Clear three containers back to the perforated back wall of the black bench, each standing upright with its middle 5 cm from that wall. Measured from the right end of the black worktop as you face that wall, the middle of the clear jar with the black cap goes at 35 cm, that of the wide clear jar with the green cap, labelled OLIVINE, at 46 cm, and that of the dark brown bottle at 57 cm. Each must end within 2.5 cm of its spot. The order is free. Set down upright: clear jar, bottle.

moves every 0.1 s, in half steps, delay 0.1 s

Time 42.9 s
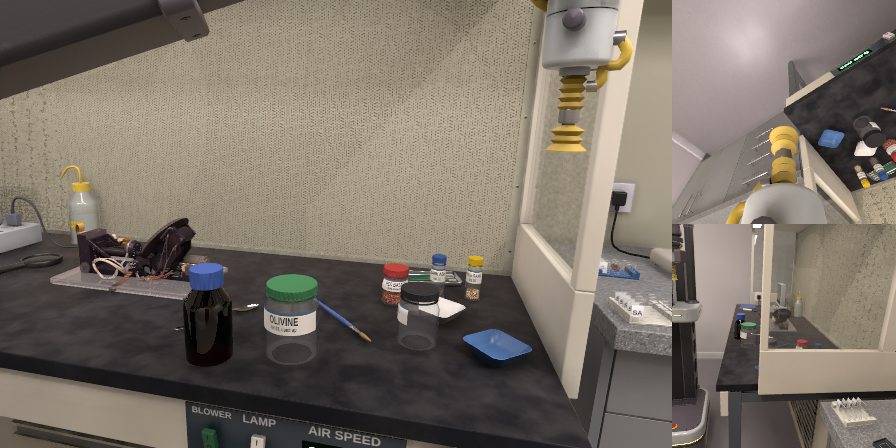C512 R539503325503600500418502558040e515463321

hold
R498504510501496496500
R498510524502488490500
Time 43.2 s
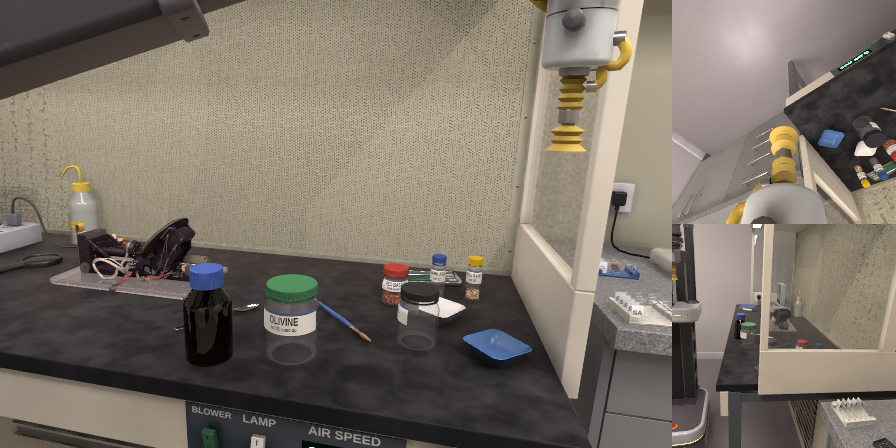C512 R539503326503600500418502558040e515463321

R497522546503478482500
R498532565502472476500
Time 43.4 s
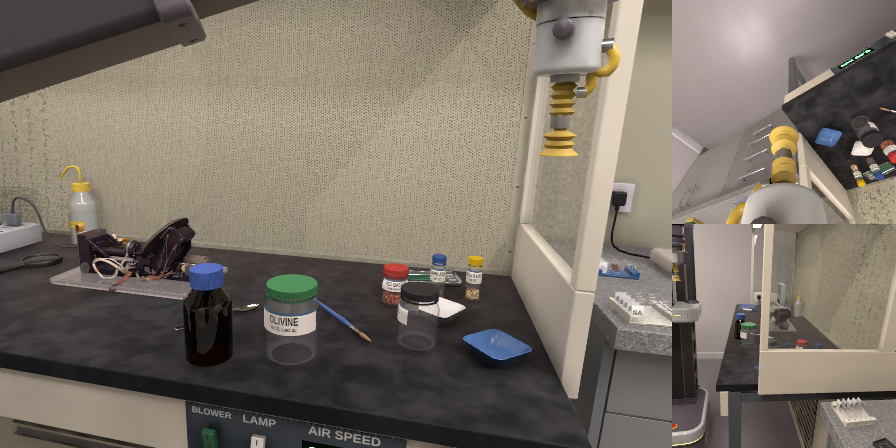C512 R539504328507600501416505554040e514464322

R495538580503468472500
R496542589503466472500
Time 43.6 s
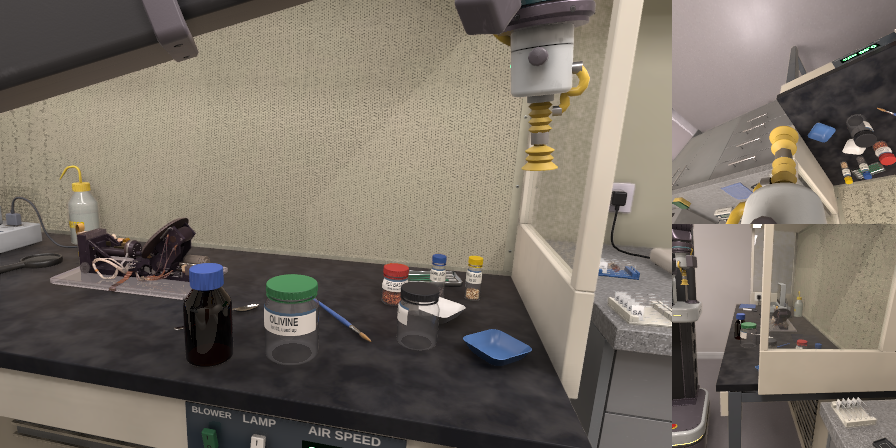C512 R539507335515599503411512545040e510467327

R495546593503466472500
R495546593503468472500
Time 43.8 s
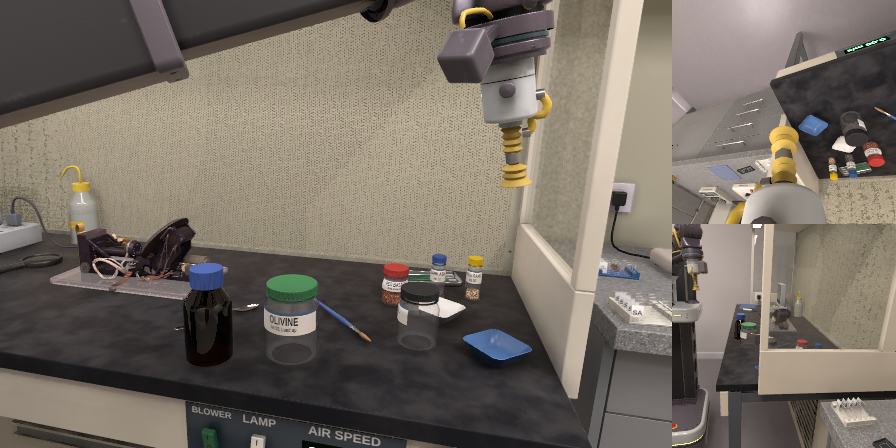C512 R538511344523597507408520535040e505471333

R495548595504468470500
R495546593504468470500
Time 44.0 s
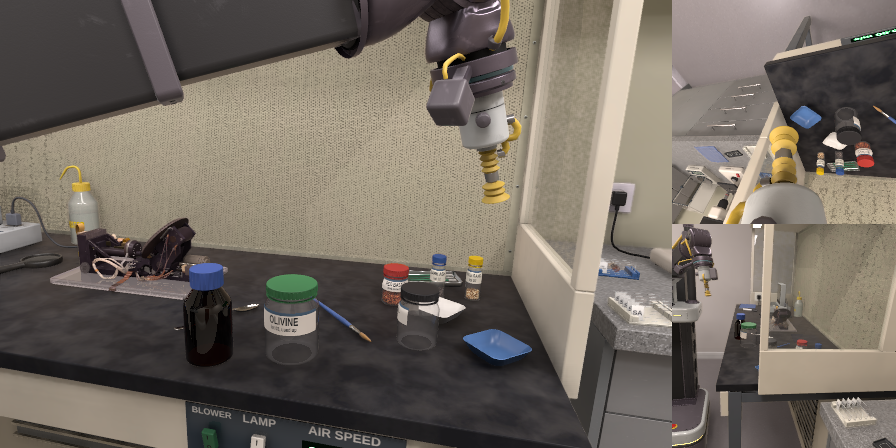C512 R538516353532594510407528525040e501476339

R495548591503468472500
R495548591503468474500
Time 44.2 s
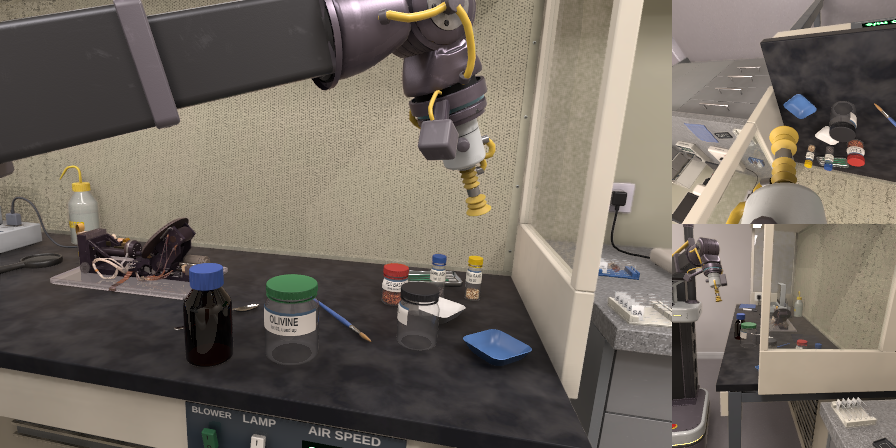C512 R537521362540591515409538515040e497482345

R495550591500468478500
R495550591497470483500
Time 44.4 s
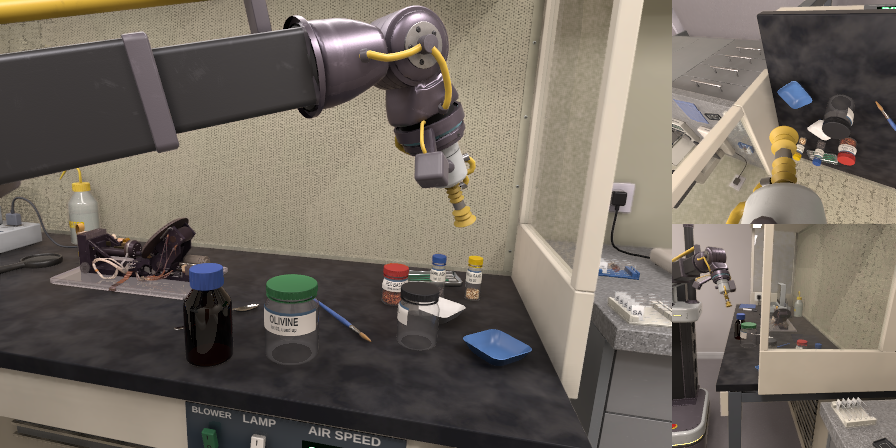C512 R537526371545587520411545505040e494488350

R495552591493470493500
R495552591487470502500
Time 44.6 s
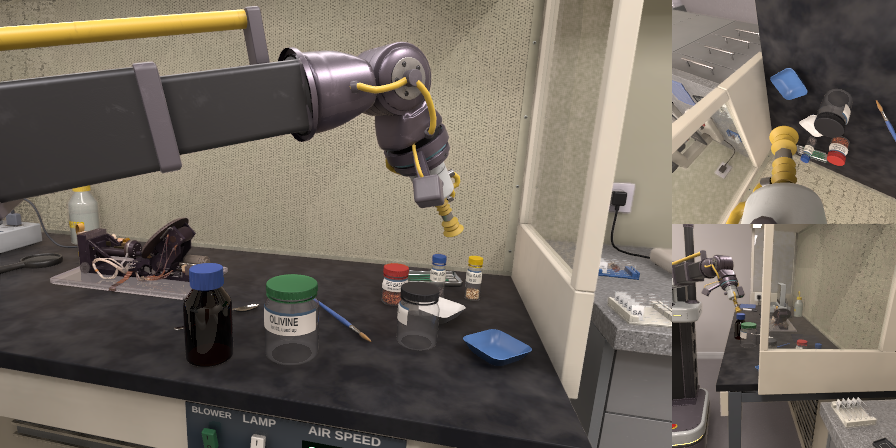C512 R536531380548585524413550495040e492493356

R496554587482468509500
R496556585479468514500
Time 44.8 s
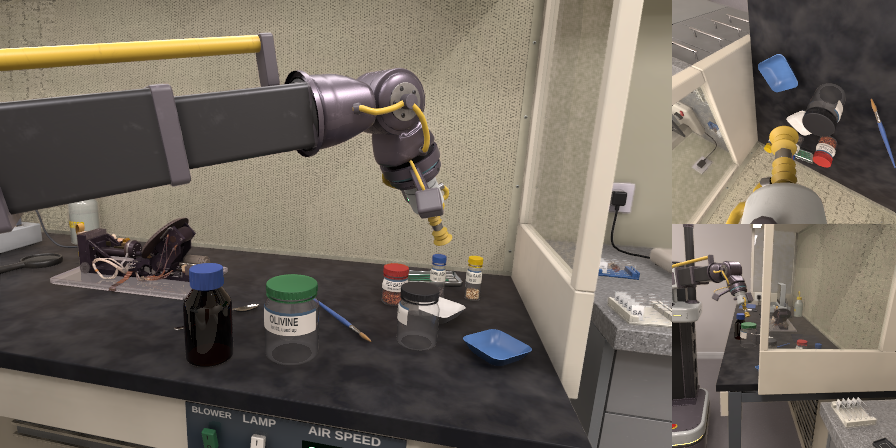C512 R536536389544586524414548484040e493497363

R495556582478468518500
R496554577478470520500
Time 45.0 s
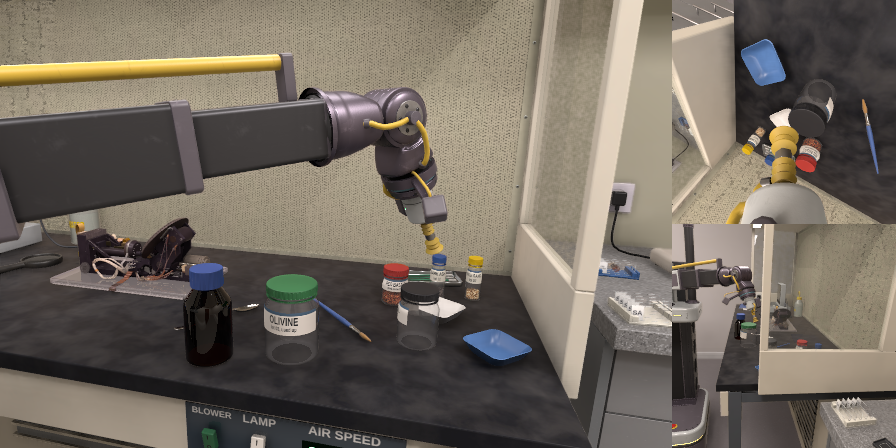C512 R536542398537590522414542471040e496500372

R496548562480472519500
R497538546483476515500
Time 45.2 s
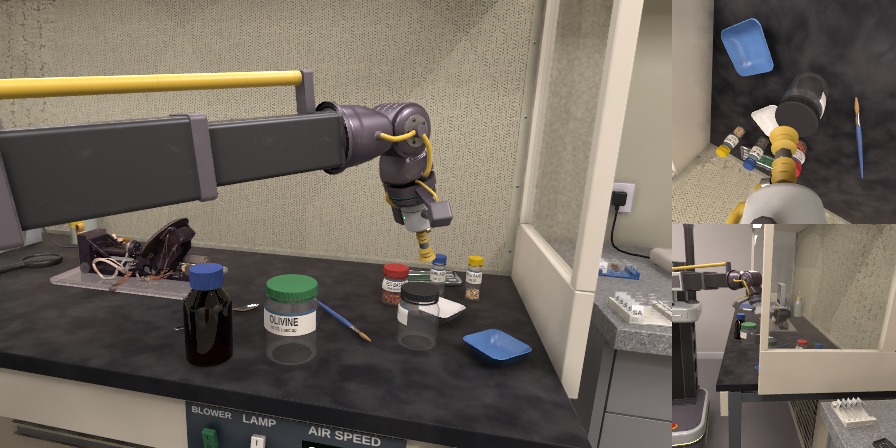C512 R535547405529594518415534460040e500503381

R499526528490484510500
R500512512495492505500
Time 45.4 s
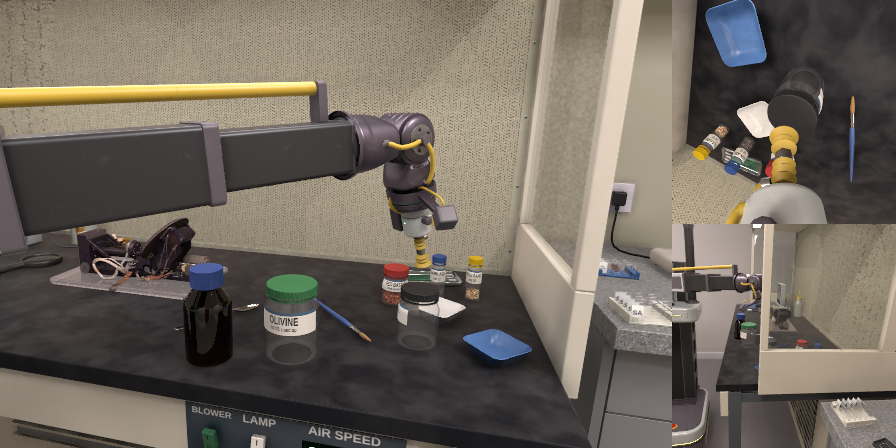C512 R535550409523596515417527451040e503506387

hold
hold
